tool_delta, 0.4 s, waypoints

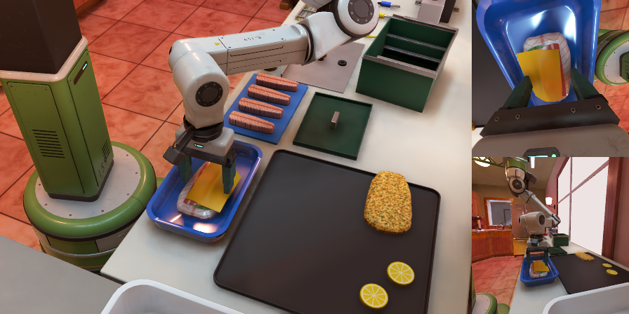R -54 669 636, 0 100 0, -93 0 36, 78. Base. Camera 1559, 0 69 72, 100 0 0

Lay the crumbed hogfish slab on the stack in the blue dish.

R497488476500500499516 B500500500
